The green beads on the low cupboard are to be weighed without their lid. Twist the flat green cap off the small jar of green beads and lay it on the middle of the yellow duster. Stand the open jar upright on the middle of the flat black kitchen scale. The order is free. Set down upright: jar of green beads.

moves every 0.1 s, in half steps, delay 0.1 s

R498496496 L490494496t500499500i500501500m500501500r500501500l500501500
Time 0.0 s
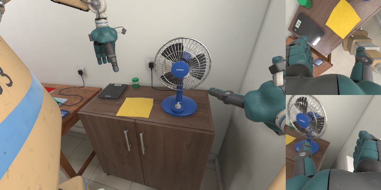C530 R578555342516507598594468487156t500404681i543593684m514593684r486593684l457593684e497562234 L451551426500600500544500410157t500597680i543407683m514407683r486407683l457407683e374456412

L494498502504492498500t500494500i500506500m500506500r500506500l500506500e504480496
L498504510510480494500t500488500i500512500m500512500r500512500l500512500e518460492
L504510516514466490500t500488500i500512500m500512500r500512500l500512500e514472494
R500498498 L507514524514452486500t500490500i500511500m500511500r500511500l500511500
L507516526514444482500t500490499i500511500m500511500r500511500l500511500e512482498
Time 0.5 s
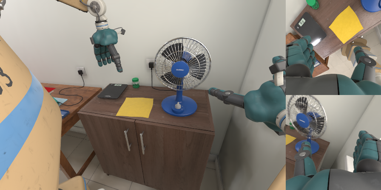C530 R578555342516508598594468487156t500404681i543593684m514593684r486593684l457593684e497562234 L453554430504600508561503421141t500586681i543419684m514419684r486419684l457419684e376451411

L505514528512438480500t500490500i500511500m500511500r500511500l500511500e492516502
L503512528509434478500t500490500i500511500m500511500r500511500l500511500e460582513
L505512526505434478500t500490500i500511500m500511500r500511500l500511500e452614513
L505512526503434478500t500490500i500511500m500511500r500511500l500511500e462608509
L505512524501434478500t500490500i500509500m500509500r500509500l500509500
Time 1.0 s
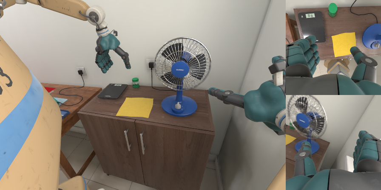C530 R578555342516508598594468487156t500404681i543593684m514593684r486593684l457593684e497562234 L456560439514597521595493470112t500573681i543435684m514435684r486435684l457435684e371463412

R500496496 L507510524499434476500t500490500i500504500m500504500r500504500l500504500
L507512522495432476500t500501500i500500499m500500499r500500499l500500499
L507512522493432476500t500493500i500504500m500504500r500504500l500504500
L509512524493432474500t500499500i500502500m500502500r500502500l500502500
L509512524491434474500t500497499
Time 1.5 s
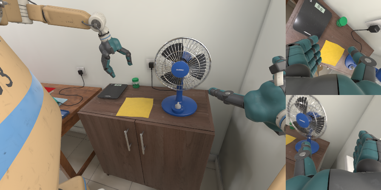C530 R578555342516508598594468487156t500404681i543593684m514593684r486593684l457593684e497562234 L459564446519594528590472534097t500565681i543442684m514442684r486442684l457442684e367482413

L507512524489434476500t500497499
L507512524489434476500t500495500i500503500m500503500r500503500l500503500
L509512524487434474500t500500499i500500499m500500499r500500499l500500499
L509512524485434474500t500499500i500499500m500499500r500499500l500499500
L511512526485434476500i500499500m500499500r500499500l500499500
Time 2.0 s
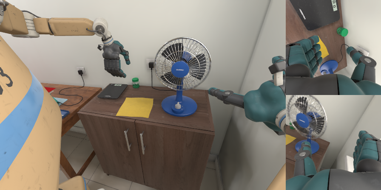C530 R578555342516508598594468487156t500404681i543593684m514593684r486593684l457593684e497562234 L462569454523593530543463582092t500561680i543444683m514444683r486444683l457444683e367496412

L511512526483434476500
L511512526481436476500
L511514528481436478500
L511514530480436480500
L513516532478434481500
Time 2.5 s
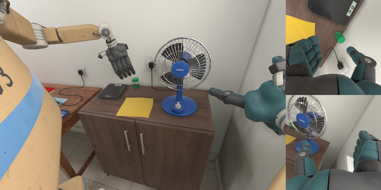C530 R578555342516508598594468487156t500404681i543593684m514593684r486593684l457593684e497562234 L465574462524593528478477595093t500561680i543443683m514443683r486443683l457443683e372508411

L513518536478436483500
L515520540476440485500
L517520544476450491500
L517522546478464497500
L517518540482482500500
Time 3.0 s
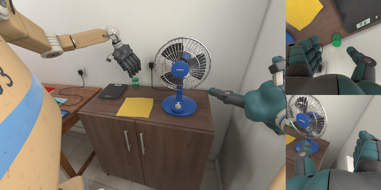C530 R578555342516508598594468487156t500404681i543593684m514593684r486593684l457593684e497562234 L470581473523596518430503571093t500561680i543443683m514443683r486443683l457443683e385519411

L511512528488496502500
L504504510
L498496500502500502500
hold
hold
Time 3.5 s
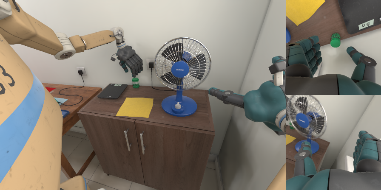C530 R578555342516508598594468487156t500404681i543593684m514593684r486593684l457593684e497562234 L472585478521597511426508567093t500561680i543443683m514443683r486443683l457443683e398521413

hold
hold
L498494496
L498492494
hold
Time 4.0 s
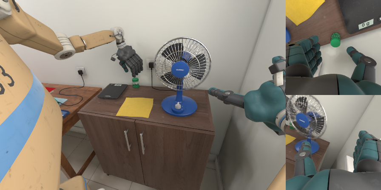C530 R578555342516508598594468487156t500404681i543593684m514593684r486593684l457593684e497562234 L472585478521597511426508567093t500561680i543443683m514443683r486443683l457443683e398522413

hold
L498498498i500501500m500501500r500501500l500501500
L500510502500498500500t500495500i500505500m500505500r500505500l500505500
L502526506500494500500
L506544510502490500500t500495500i500505500m500505500r500505500l500505500
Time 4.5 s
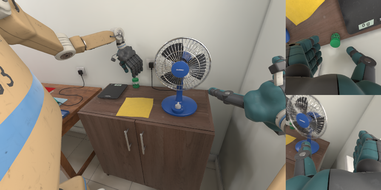C530 R578555342516508598594468487156t500404681i543593684m514593684r486593684l457593684e497562234 L472587479520597511425508566089t500560680i543445683m514445683r486445683l457445683e399522412

L508554512502490500500t500495500i500505500m500505500r500505500l500505500
L510550510502494498500t500495500i500505500m500505500r500505500l500505500
L508540506502496498500t500495500
L504530502502498500500t500493500
L502518500t500498500
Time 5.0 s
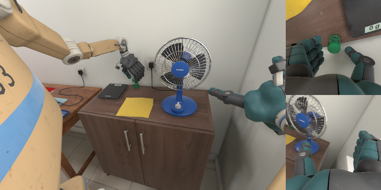C530 R578555342516508598594468487156t500404681i543593684m514593684r486593684l457593684e497562234 L475601482520597513421508561077t500553680i543451683m514451683r486451683l457451683e407528410

L500508498t500494500i500503500m500503500r500503500l500503500
Lt500501500i500501500m500501500r500501500l500501500
Lt500501500i500499500m500499500r500499500l500499500
Lt500501500i500499500m500499500r500499500l500499500
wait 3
L498492496
hold
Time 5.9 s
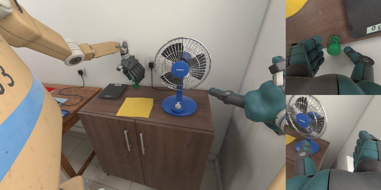C530 R578555342516508598594468487156t500404681i543593684m514593684r486593684l457593684e497562234 L475603482520597513421508561073t500551680i543452683m514452683r486452683l457452683e409529409

hold
hold
Lt500494500i500506500m500506500r500506500l500506500
Lt500489500i500511500m500511500r500511500l500511500
Lt500488500i500512500m500512500r500512500l500512500
Lt500488500i500512500m500512500r500512500l500512500
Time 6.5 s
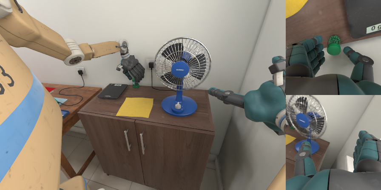C530 R578555342516508598594468487156t500404681i543593684m514593684r486593684l457593684e497562234 L475603482520597513421508561065t500548680i543457684m514457684r486457684l457457684e409529409

Lt500488500i500512500m500512500r500512500l500512500
Lt500488500i500512500m500512500r500512500l500512500
Lt500499500i500503500m500503500r500500499l500503500
Lt500489497i500502499m500502499r500502499l500502499
Lt500479492i500506497m500506497r500505497l500506497
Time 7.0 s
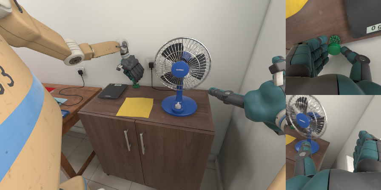C530 R578555342516508598594468487156t500404681i543593684m514593684r486593684l457593684e497562234 L475602482520597513421508561043t500539681i543470684m514470684r486470684l457470684e409529409

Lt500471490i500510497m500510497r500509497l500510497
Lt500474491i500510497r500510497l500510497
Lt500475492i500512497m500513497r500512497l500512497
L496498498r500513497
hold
